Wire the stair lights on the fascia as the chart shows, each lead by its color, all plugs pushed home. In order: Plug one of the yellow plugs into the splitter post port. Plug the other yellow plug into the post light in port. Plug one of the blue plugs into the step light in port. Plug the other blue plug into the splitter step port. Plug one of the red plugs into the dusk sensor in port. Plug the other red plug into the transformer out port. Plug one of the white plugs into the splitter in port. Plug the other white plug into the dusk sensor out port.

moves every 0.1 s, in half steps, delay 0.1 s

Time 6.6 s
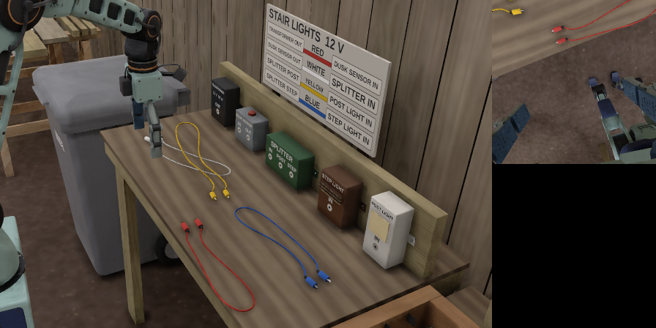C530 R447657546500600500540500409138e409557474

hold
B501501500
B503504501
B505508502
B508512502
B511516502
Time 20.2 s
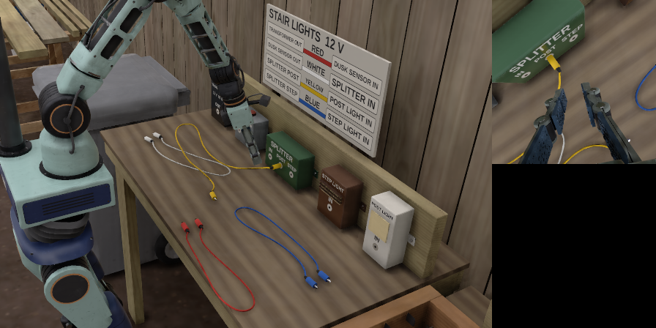C530 R512704616534594503508500400028e451570575

R459504477500554500500e472494534
R459506477500554500500e477496531
R459508477497554500500e482500529
R458508479497552500500e485504524
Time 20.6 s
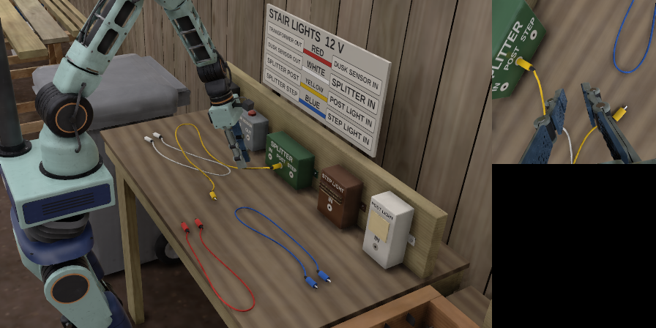C530 R503704611533594489467500405028e444569582

R459510477500552500500
R459510477500554500500
R461512478499552502500
R460512480499552502500
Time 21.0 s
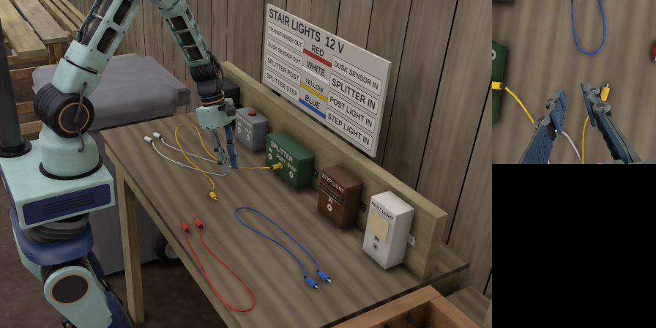C530 R494707606526594477433500426028e441569587

R459512477500552500500
R464510481500546500500
R469508485500540500500
R479506488499530502500
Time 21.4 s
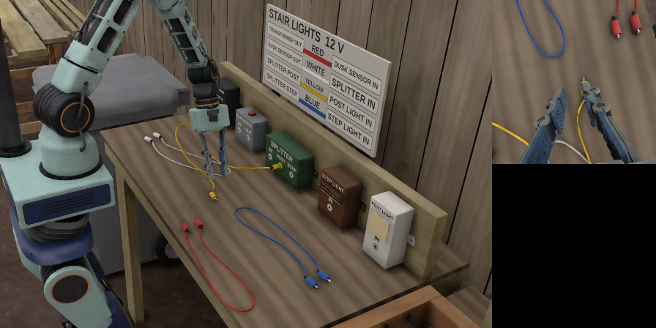C530 R486709602516594469410500456028e440570590

R486506491499518502500
R493504496500508500500
hold
hold
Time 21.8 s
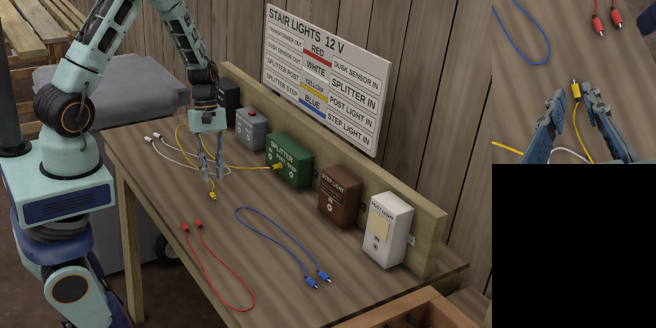C530 R483710600511594468406500467028e441571591

hold
R502520501
R500540500500502500500
R502554501e529532524
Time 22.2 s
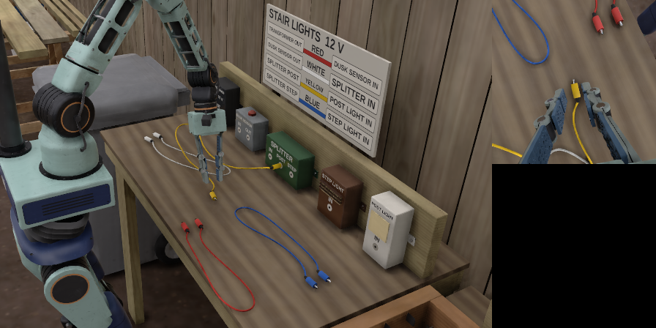C530 R483713600511594467406500467028e441572592

R500556500e529534524
R500542500e516526521
R499522502e507514514
R500508500e502504504
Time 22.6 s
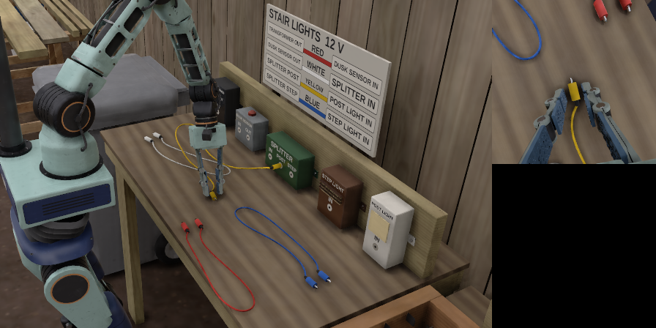C530 R483723600511594467405500468028e447579598

R500502500
hold
hold
R500500500502500501472
hold
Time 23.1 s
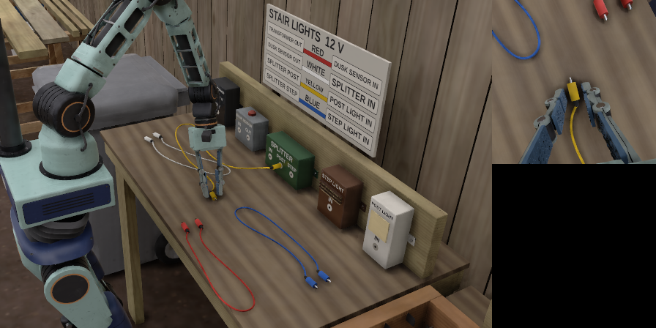C530 R483724600511594467405500467028e447580598

hold
hold
hold
hold
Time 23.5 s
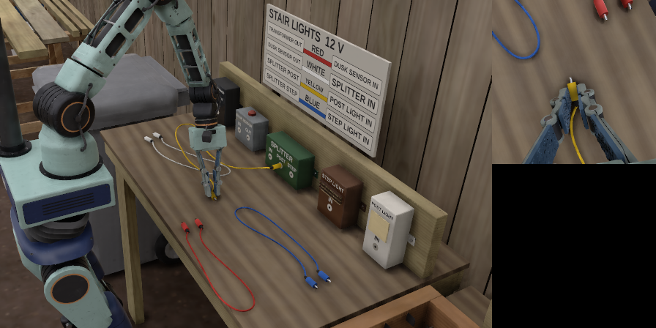C530 R483724600511594468405500468013e447580598

hold
hold
R509480492498494499500
R521460481498488499500
